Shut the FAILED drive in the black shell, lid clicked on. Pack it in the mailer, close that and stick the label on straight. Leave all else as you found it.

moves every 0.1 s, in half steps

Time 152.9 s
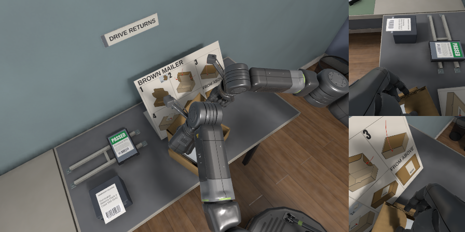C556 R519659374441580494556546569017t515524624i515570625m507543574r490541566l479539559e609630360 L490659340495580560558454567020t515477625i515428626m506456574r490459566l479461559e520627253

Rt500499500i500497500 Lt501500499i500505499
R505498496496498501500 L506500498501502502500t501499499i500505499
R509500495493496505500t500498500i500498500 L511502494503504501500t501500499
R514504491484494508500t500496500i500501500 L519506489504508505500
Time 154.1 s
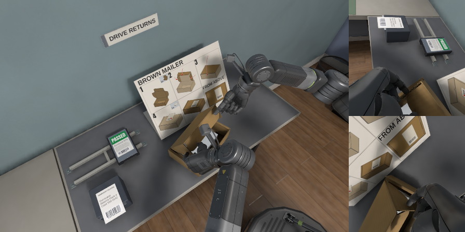C556 R530665366430552452530584546039t514511625i515587625m507543574r490541566l479539559e628646375 L503670330491568572581462545022t515478624i515426625m506456574r490459566l479461559e510635233

R521538488474496504500t500498500i500501500e526534512 L531550480516506530500i500503500e490534478
R519542493481496501500t500501500i500498500 L528550483513506529500t500501500i500502500e491548486
R518542496t500501500i500499500 L520544486508506527500t500502500i499498501e492558495
R517540500503498497500i500497501 L510536486503506525500e494556496
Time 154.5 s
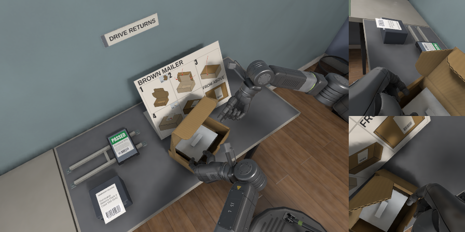C556 R533673365430546445529588537040t515510625i515587625m507543574r490541566l479539559e633652377 L508680327482560578589476539023t515480624i515428626m506456574r490459566l479461559e509643230

R520536507512498493500 L500526483497508527500t500501500i500498500e495550491
R521528509523498487500t500501500i500497500 L495514481494508530500t500501500i500498500e498540488
R522528507530500484500t501512499i501488499m500500498r500500499l500500499 L497516480492508531500e498540490
R516524498534498487500t501502500i500499500m499500500r500499500l500499500 L504514483493506528500i500499500e501534497
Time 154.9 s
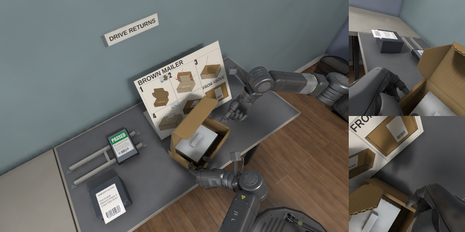C556 R537679367434558451535580549035t515513624i515581625m507543574r490541566l479539559e635652378 L507683324475559577593493535025t515481624i515426626m506456574r490459566l479461559e508652228

R514528492533498490500i500499500 L511514485495502521500e501530504
R511524489526498496500t500498500i500501500m500500501r500500501l500500501 L515506488496500512500e502524506
R507518491519496499500 L514500491e501520502
R505510496511496500500i500499500 L509498495501500502500
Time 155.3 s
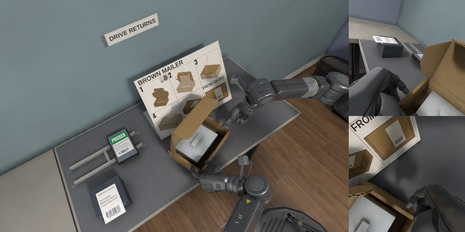C556 R539685366438568462537568563032t515514624i515580625m506543574r490540566l479539560e635652378 L509685322470559575594504534025t515481624i515425626m506456574r490459566l479461559e508657228

R503502497504498500500
L501498497
hold
hold
R504494505506496504500 L499494496500500496500t500501500
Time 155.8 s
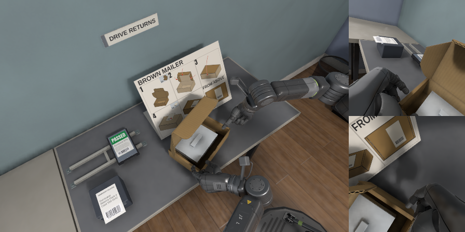C556 R539685365438569463536567565032t515514624i515579625m506543574r490540566l479539560e635652378 L509685322470558576594504534025t515481624i515425626m506456574r490459566l479461559e508657228

R507490512512488510500t500502500i500497500 L497488493502498489500t500502500i500498500
R514482525522478518500t500504500i500496500 L491478486505498479500
R520476535531470525500t501519497i501482497m500500498r500500498l500500498 L489472481506496470500t500502500i500498500
R523470545537462531500t500503500i500497500m500500501r500500499l501500500 L485468478508496465500t500502500i500498500
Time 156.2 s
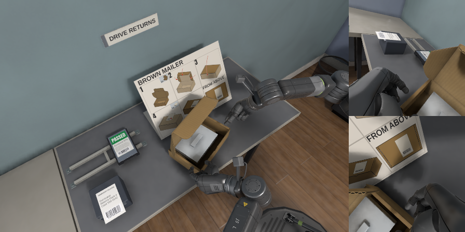C556 R541683370435567464519560578022t515521624i516572625m506543573r490540566l478539560e643652380 L508682320477559577593490536028t515482624i515424626m506456574r490459566l479461559e507656223

R524470547538460533500t500512498i501488498m500500499r500500499l501500499 L485466476509496462500t500502500i500498500
R522468547538460533500t499493501i499507501m500500501r500500501l500500501 L483466477509498462500t500503500i500498500
R519470546540458532500e579508505 L481464479509498462500i500498500e500484460
R507470542541456529500 L478462487508498465500t501504500i500496500
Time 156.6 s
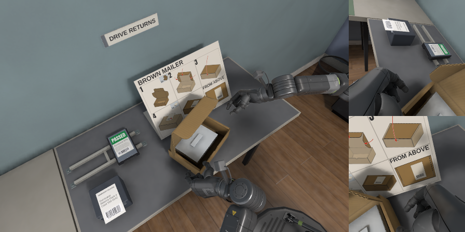C556 R545677380432563462483537591020t515522624i515572625m506543574r490540566l479539560e659655382 L505675315491559580586465536032t514485624i515421626m506456574r490459566l479461559e507654215

R494470536541452525500 L474458495509498467500t501502500i500498500
R480472531540450521500t500498500i500501500 L470458505508500469500t500506500i500495500
R468470529541448519500i500502500 L466456513508502469500t500502500i500498500
R465470526541446517500i500501500 L467456515508504471500t500507500i500493500
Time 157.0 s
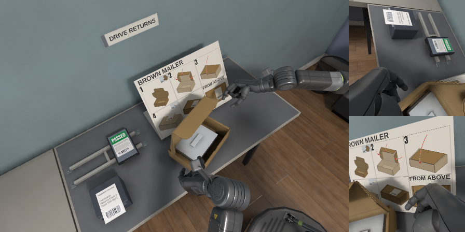C556 R542671387436564457449506586025t515519624i515575625m506543574r490540566l478539560e663656382 L499667316503556583576444534039t515490624i515417626m506456574r490459566l479461559e507652212

R465470526541446517500t500499500i500501500 L467454515508504471500t500502500i500498500
R466470523541448517500 L467458515507502474500t500507500i500493500
R464474518539452518500 L470464518506502476500t500503500i500497500
R460478507533456520500 L473476525506502481500t500505500i500495500
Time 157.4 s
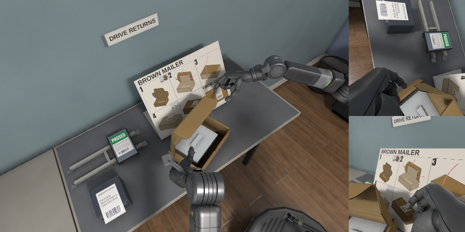C556 R535666392445569453423479560026t515518624i515576625m506543574r490540566l478539560e654658381 L493659320515550585564429530047t515496624i515410626m506456574r490459566l479461559e507650216

R459486498527460520500 L475484529503502486500
R457488493523464521500 L477492534503502490500t500504500i500497500e501490538
R458490490520466520500t500499500i500501500 L479494534501500491500t500499500i500502500
R463492486517470517500 L483496530500498489500t500493500i500506500m500500499
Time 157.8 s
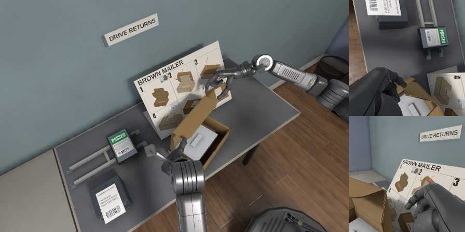C556 R526664391448570451415460533027t515518624i515576625m506543574r490540566l478539560e641663379 L488657327521547586558423528052t515499625i515408626m506456574r490459566l479461559e507648223

R470494482513476512500t500497500i500502500 L493496526500496487500t500499500i500501500m499500500
R483498477507486506500 L506498517497490486500t500493500i500506500m500500499
R493498471500494500500t501497500i500503500 L519500510494486485500t500502500i500498500m500500501
R501502470496500495500 L524502508494486485500
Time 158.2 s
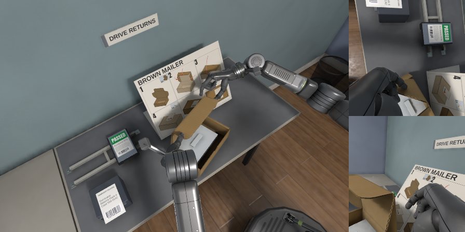C556 R522664387451570448414454521030t515515624i515578625m506543574r490540566l478539560e633664376 L488657331520546586548419532043t515493625i515413626m506456574r490459566l479461559e508647229

R501502468495502493500t500500501i500500501e507496502 L526504507494488485500t500499500i500501500
R496502467497500497500i500499500e503496501 L525506510498492488500t500492500i500508500m500500499
R492500467 L524506512501496491500t501477498i501523498m500500497r500500498l500499498
R491500469500496500500t501501500 L524506512504498494500t502464493i503536493r500500497l501500497
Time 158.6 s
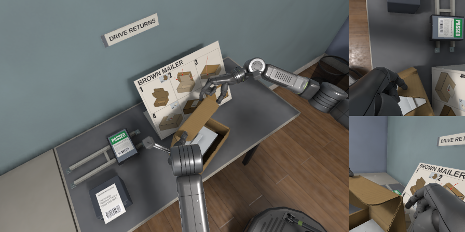C556 R521664381452570447412457522031t514514625i515578625m506543574r490540566l478539560e635664377 L493658333519547586539416537034t515486625i515418626m506456573r490459565l479461559e509647232

R491498471502496499500 L522502513505500496500t500507500i500495500m500500501r500501501l500500501
R493498477t502501499 L516502509t499519501i499481501r500500502l500500502
R496498482501498502500t503502499 L512502508504500499500t499527501i498473501r500500502l500500502
L506500504502500499500t500509500i499485499
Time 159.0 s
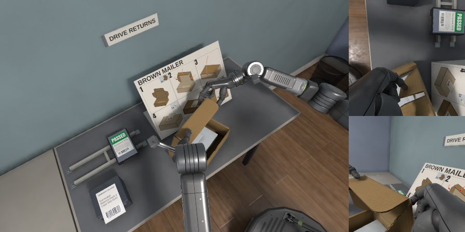C556 R519665377454570446412457520030t513515624i515578625m506543574r490540566l478539560e634664376 L496659336519544588537414535044t515493625i515412625m506456574r490460566l479461560e509648233

Rt503501500 Lt500500499
R501496497 Lt500497500i500498500
Rt503501501 Lt500498500i500502500
Rt504501501 L501498497i500504500
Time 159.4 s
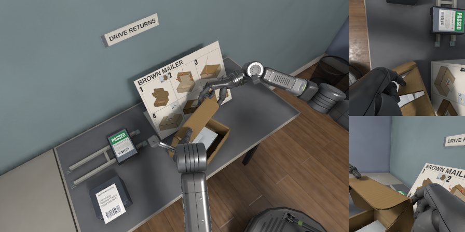C556 R519665377453570446412457520030t514515624i515578625m506543574r490540566l478539560e634664376 L496659336520544588537414535048t515493624i515405625m506456574r490460566l479461560e509648233

Li500506500
Li500507501
Li500507501
Li500508501
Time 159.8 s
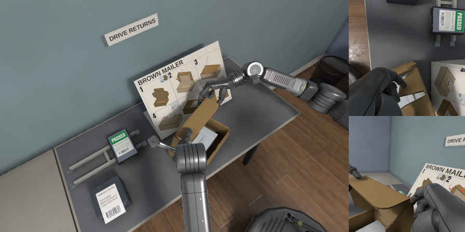C556 R519665377453570446412457520030t515516625i515578625m506543574r490540566l478539560e634664376 L496659336520544588537414535046t515493624i515408625m506456574r490460566l479461560e509649233

Rt502500500 Li500507500
Li500507500
hold
Li500505500
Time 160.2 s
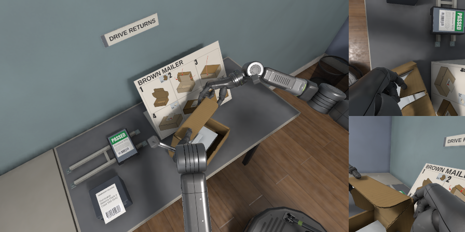C556 R519665377453570446412457520030t516516625i515578625m506543574r490540566l478539560e634664376 L496659336520544588537414535043t515493624i515413625m506456574r490460566l479461560e509649233

Li500505501
L504498499
R504500494503500501500t501500500 L507502495502502506500
R509502490504498505500t500501500i500499500 L512508491504506511500t500496500i501500500
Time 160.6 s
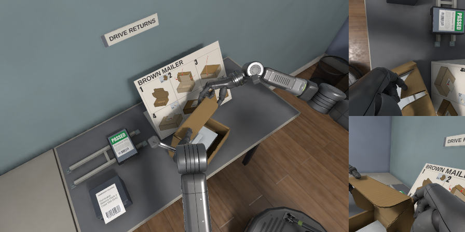C556 R519665376453570446412456519030t516516625i515578625m506543574r490540566l478539560e634664376 L496659336519544588538414534042t515493624i515416626m506456574r490460566l479461560e509649232

R517506487506496511500t500507499i501494499m500500499r500500499l501500499 L520516486505512519500t500493500i501505499m500500499
R520508484509494514500t500508499i501493499m500500498r500500498l501500498 L525520482505514526500t500492500i500506499m500500498r500500498l500500498
R523510481511494517500i501493499m500500497r500500497l501500497 L528526479505514530500t500493500i500508500
R525510480511492517500t501506500i500494500 L528526479502514533500t500493500i500508500m500500498r500500498
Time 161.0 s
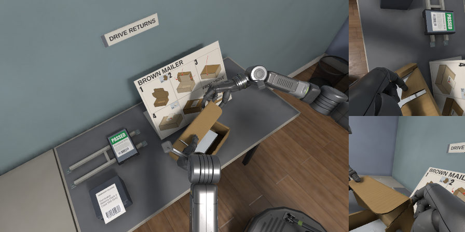C556 R522666374450570449415449514025t515519624i516575625m506543572r490540565l479539558e639669377 L500663333520544588552420528036t516489624i515418625m506456573r490460565l479461559e507653225

R525514480513492517500t501506500i500494500m500500498r500501498l500501498 L525526482499512537500t499493500i500508500
R525514480514492514500i500494500 L525528486497510537500t499493499l500500499e499502479
R525516480514492514500t502506499i501493499 L521528488495508538500t499493499i501507499m500500499r500500499
R523518481515490511500t502506499i501492499m500500499r500500499 L519526489493504537500t499493499i501507499
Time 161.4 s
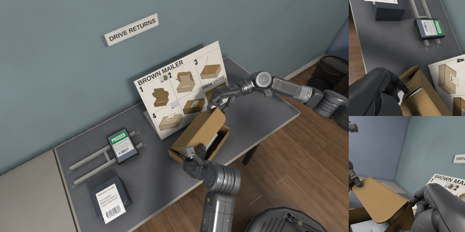C556 R527670371444568453421439504021t514522624i515574625m506543570r490541562l479540556e644675376 L505670329514550586575438524027t516482624i515424625m506456571r490460563l478461557e507654221

R522520483518488513500m500501498r500500498l500500499 L515526490490500536500i501508499
R522520483521486511500t502504500m500500497r500500497l500500498 L514526491490496536500t500494500
R520518484523486511500t502501500i501495499m500500497 L512524491490492536500t501494500
R518518485523486511500i501496499m500500499 L510524492492490535500t501493500i500505500
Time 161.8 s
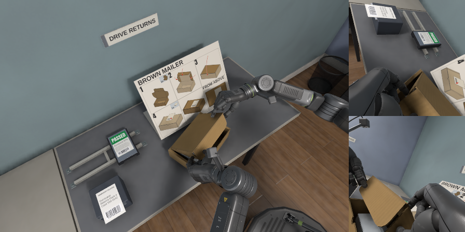C556 R530674368443570458427433488019t515524624i515573625m506544567r490541560l478540554e647679375 L507676327499557582587461529022t514480624i515429625m506456571r490460563l478461557e507654223

R517516487526484512500t501499500m500500501r500500501e503510497 L507524491494488530500t502493499m500500499r500499499l501499499
R515514488525484510500i500497500m500500502l500500501e502506499 L505526492496488523500t502493499i501505499m500500498r500499498
R510510492518488508500t501499500m500500502r500500502l500500502 L502520495497490516500t502493499i501506499m500500498l500499498
R506506493510492505500i501497500m500500502r500500502 L500512496499494509500i500505499m500500497r500499497l500500498
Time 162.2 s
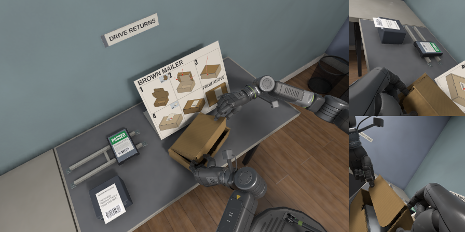C556 R533677367441572464433431471021t514522624i514574625m506544568r490541561l478540555e648681375 L508681326483558579590477536017t515476624i516431625m506456569r490459561l479460556e508656227

R502502495505496502500i501497500m500500502r500500502l501499502 L499504498500496504500t501497500i500502500l500500498
Rm500500502r500500502 L499500498t501498500i500500501
Rm500500502 Lt500498500i500501500m500500501r500500501l500500501
Ri501498500l500500501 Li500501500m500500502r500501502
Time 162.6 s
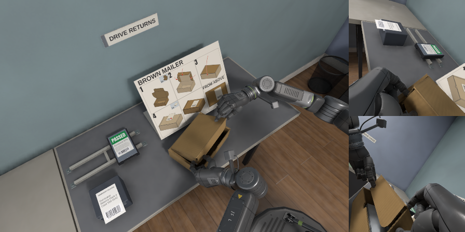C556 R533677367441572464435431469022t515522624i514574625m506543571r490541563l479539557e647682375 L508682325481558579590479537017t515476624i515431625m506456567r490458559l479460554e508657227

Rr500500501 Lt500499500i500501500m500500503r500501502l500500502
R503500497503498497500m500500501 L499500498499502503500m500500503r500501502
R503500497507498495500l500500501 L499502496496502508500r500500502l501501502
R506500493514496491500 L498504494496504517500i500501500m500500502
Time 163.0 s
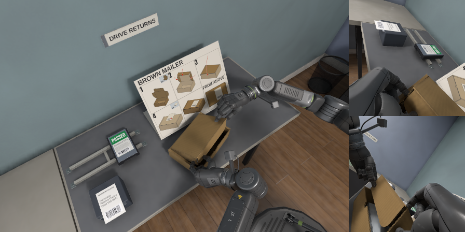C556 R534678367442574465434433467022t515522624i515574626m506543572r490541564l479539558e647681375 L508682325480559579591481537019t514477624i515430625m506457570r490459562l479460556e508657227

R508502493521494488500t500498500i501499500m500500502r500500502l500500502 L497506493492506524500r500500502
R512504491525492486500t500497500i501499500 L499508492492504524500m500500502l500500501
R512506491522494485500 L502508493494502519500t501498500
R508504493515496490500 L502504495498500511500
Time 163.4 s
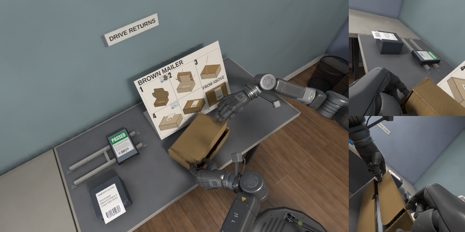C556 R535679366450583474430444455025t515520624i514577626m506543574r490541566l478539560e647676377 L507684324473559576594497535019t514477624i515431626m506457572r491459564l479461558e508657228

L501500497500500504500t501500500i500498500m500500502r500500502l500500502
R503500497i501496499 Lt502504500i500495500
R501498497500500500500i501495499 L501498497
Lt502504500
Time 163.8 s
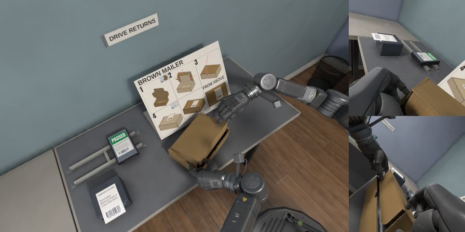C556 R536679366452584477429447453026t515519624i514577625m506543574r490541566l478539560e646675377 L507684324472558576594499535024t514480624i515427626m506457574r491459566l479461560e508657228

Ri502494499 Lt502502500
R502498499i502494500
hold
L500498500t503500500
R504502499502498499500 L500498500501500502500t503499500
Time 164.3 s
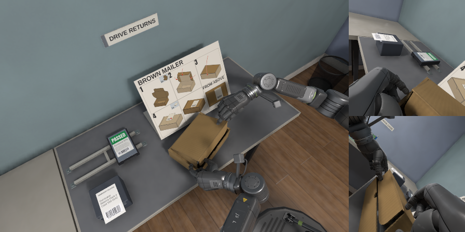C556 R536679366452584477429447453025t515519624i515575625m506543574r490541566l478539560e646675377 L507684323472558576594499535026t514482624i515426626m506457574r491459566l479461560e508657228

R507506495505498496500i501494499 L500500500500500504500
R510510492510498492500 L506502498498500507500
R514512491513500489500 L509502495498500507500t503498500
R515512488512502487500i501493499 L510500492t503497500
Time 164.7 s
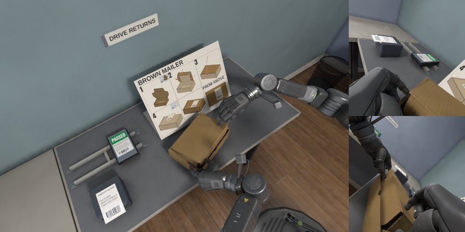C556 R537681365455587481428452450025t515519624i515575625m506543574r490541566l478539560e647673377 L508685323470558576594503534027t515483624i515426626m506457574r491459566l479461560e508658228

R515514488507504489500 L508496493
R511510489504504492500i501494500 L506496493t502497500
R508508493502502495500 L505496496t502497500
R505502496 L503498497t501498500
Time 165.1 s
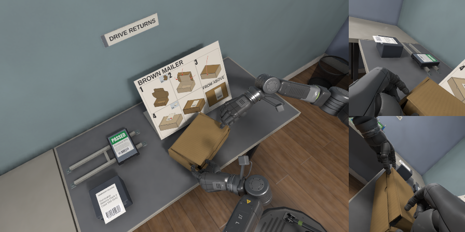C556 R539683364460590485424458451024t515519624i515573625m506543574r490541566l478539560e649672378 L509685322470558576594504534024t517481624i515426626m506457574r491459566l479461560e508658228

Lt500498500
hold
Ri500496499 Lt499499500
Ri500497499
Lt499500500
hold
Ri501498500 L499498498t499501500
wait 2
R501500497i500499500 L501496497
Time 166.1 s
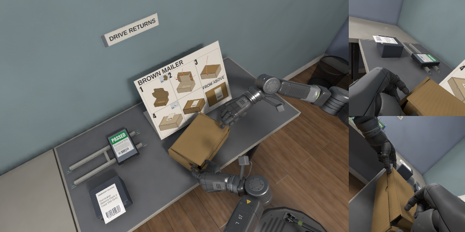C556 R539683364461591485424458451024t515519624i515573625m507543574r490541566l478539560e649672378 L509685322470558576594503534024t515480624i515426626m506457574r491459566l479461560e508658228

R503504497500502500500 L502496495
R503510497501502497500t500499500i500501500 L505492490
R505520496500504496500 L508490482
R506526493500504496500t500498500i501502500 L511486477
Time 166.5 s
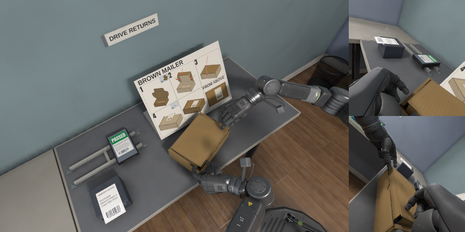C556 R540686363462591486422460452025t515518624i515575625m507543574r490541566l478539560e650673378 L510683320470558576594503534024t515480624i515426626m506457574r491459566l479461560e508658227

R510532492499506496500i500502500 L512484474
R510530492499506496500t500498500i500502500 L512484474500498500500e498488490
R508524493 L509488479
R504514494501502497500 L508490486
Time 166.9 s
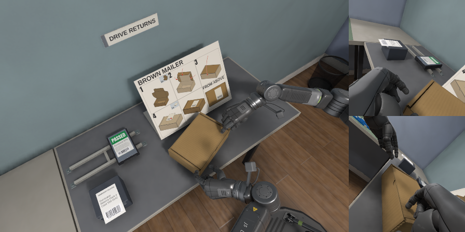C556 R542691362463592486420460455029t515517624i515578625m507543574r490541566l478539560e652675378 L512681316469558576594504535024t515480624i515426626m506457574r491459566l479461560e507656224

R501508497
hold
Ri501497500 L499500498
hold
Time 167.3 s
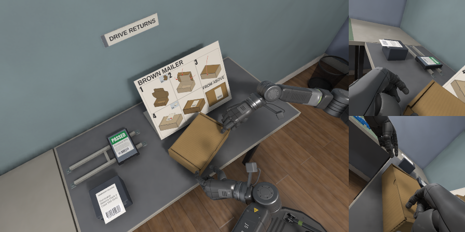C556 R542691362463592486420461455030t515516624i515579625m507543574r490541566l478539560e653675378 L512681315469558576594503535024t515480624i515426626m506457574r491459566l479461560e507656224

hold
R501502497 L488496492498504507500
R501498497i501496500 L471496481495508515500t500497500i500503500
R500490496 L444494464490516525500t500495500i500505500
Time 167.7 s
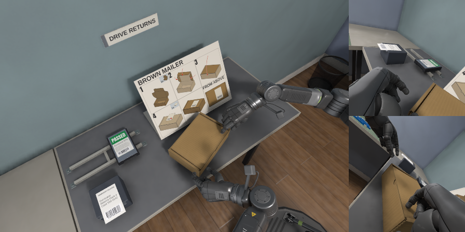C556 R542691362463592486420461455030t515516624i515579625m507543574r490541566l478539560e653675378 L508681313469558575594510531022t515479624i515427626m506457574r491459566l479461560e507655220

R500478496i501495500 L424494452485522533500t500495500i500505500e500480393
R500466496 L409492440481526541500t500495500i500505500e508476375
R501458497i500501500 L405492440482528543500t501491498i501509498m500500499r500500499l500500499
R500458500e491478505 L405492440481528541500t500499500i500502500m500499500r499500500l501500500
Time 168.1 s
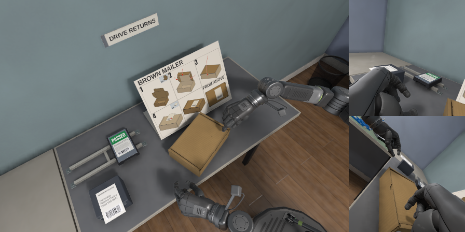C556 R542685362463592487419462455028t515516624i516575625m507543574r490541566l478539560e652673379 L489680302466558574591539511010t516471624i516436625m506457573r490459565l479461559e508652197

R500458500i499502500e493474505 L411494444481526539500t500494498i500507498l500500499
R501472502e494484502 L443496462488518526500t501487496i502513496m500500497r500500497l500500498e524512433
L479498484496508512500t499502501i499498501m500500501r500500501l500500501e513530467
L500498500t499507502l500500501e505540492
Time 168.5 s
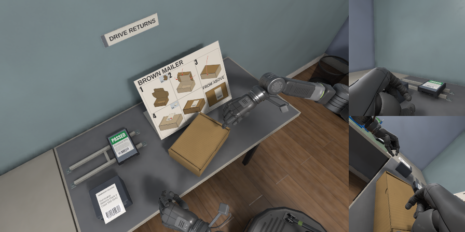C556 R541681362463592487419462455029t515516624i515577625m507543574r490541566l478539560e651669379 L479679296465558574585553498004t515467623i516439624m506457573r490460565l479461559e513654182

Lr500500502e505540496
R502498499 Le506538498
Le506538498
Le506540500
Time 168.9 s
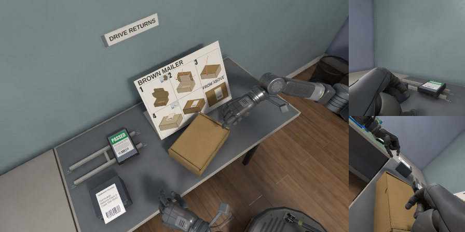C556 R541681362463592487419462455029t515516624i515577625m507543574r490541566l478539560e651669379 L479679296465558574585553499013t515473624i515434626m506456575r490459566l478461560e514662181

Le508542499
Le509540501
Le509542501
R498496501498500501500t500503500i500497500 L493498494499502503500e511536496
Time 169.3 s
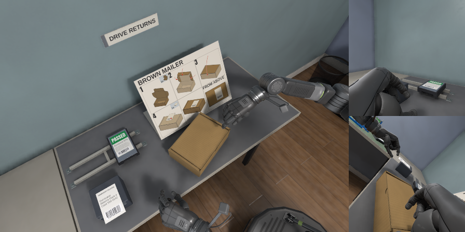C556 R541681362463592487419461455028t515516624i515577625m507543574r490541566l478539560e651669379 L479679296465558574585553499013t515473624i515434626m506456575r490459566l478461560e516670181

R487486511493502503500t500509500i500491500 L460496474492512518500
R472478523488504507500t500512500i500488500 L425492454485522533500
R460478534484506508500t500511500i501488500 L405492440479528542500
R452484537482506509500t500508500i500495500 L401492437478530545500
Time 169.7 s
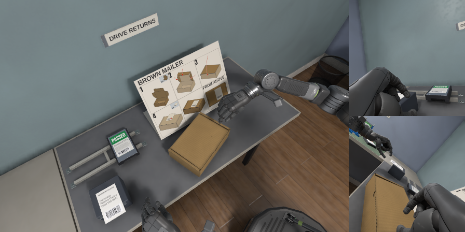C556 R535677367459589479420454461010t515529624i515564625m507543574r490541566l478539560e646670378 L464678287463557573569569480013t515473624i515434626m506456575r490459566l478461560e520668173

R448490539480506510500t500502500i500496500 L402492439478528545500
R446496538478508510500i500499500 L405490442478528543500
R447502535478508510500t500506498i501491498m500500499r500500499l500500499 L412494448478528538500
R451506534480506510500t500501500i500499500m500500501r500499500l501500500 L419496449479524536500
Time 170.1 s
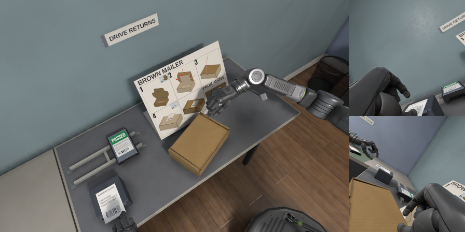C556 R524677374452582468422444472003t515533623i516558625m507543573r491541566l478539559e636673375 L445677276461557572541581458013t515473624i515434626m506456575r490459566l478461560e522671170

R457506529482504509500t501505499i501495499m499500500l500500499 L440500459485518527500
R467506521487504505500t501511497i502489496m500500497r499500497l500500498 L462494472492512518500
R485502510493502503500t500499500i500501500m500501500r499500500l500500501 L485494489495508510500
R498498505t500496502i499507502m500500501r500500501l500500501
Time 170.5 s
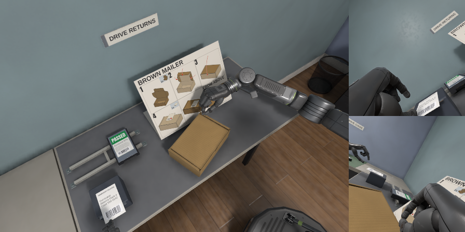C556 R517678378449578462423440478000t516537623i517555624m506544573r490540565l478539559e627673371 L437677271460557571528582450013t515473624i515434626m506456575r490459566l478461560e522678176

Rt499494502
Ri499504501
Rt500499500 L502496499
L501500502
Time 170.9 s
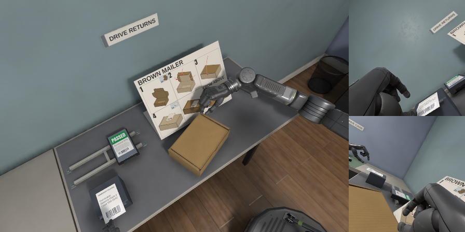C556 R517678378449578463423439478005t515532624i515561625m506543574r490540566l478539560e627673371 L437677271460557571528582450013t515473624i515434626m506456575r490459566l478461560e522678176

L500506504
L497518514500498500500
L493530520
L491534527e495534538
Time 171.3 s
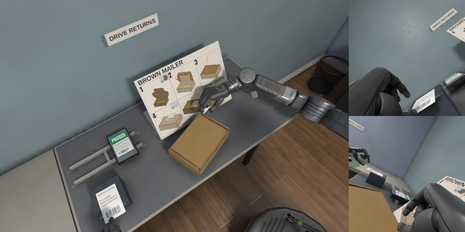C556 R517678378449578463423440478005t515532624i515561625m506543574r490540566l478539560e627674371 L435682274459557571528582450013t515473624i515434626m506456575r490459566l478461560e521681179

L489530528502500499500
L489522528
L486512526
L491504521
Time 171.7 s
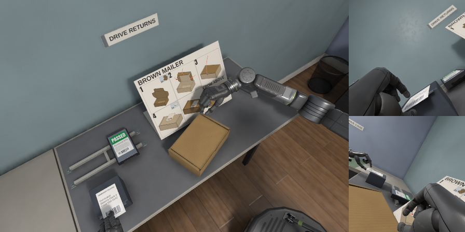C556 R517678378449578463423440478005t515532624i515561625m506543574r490540566l478539560e627674371 L432687279459557572529582451013t515473624i515434626m506456575r490459566l478461560e520686187

L495502515
L499498509
hold
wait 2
Lt500495500i501507500
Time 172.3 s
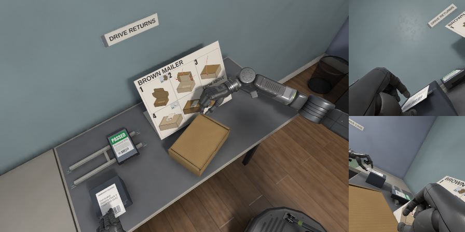C556 R517678378449578463423440478005t515532624i515561625m506543574r490540566l478539560e627674371 L432687281459557571529582451013t515473624i515434626m506456575r490459566l478461560e519686189

hold
Lt500495500i501507499
Lt500496500i500507500
Lt500496500i500506500
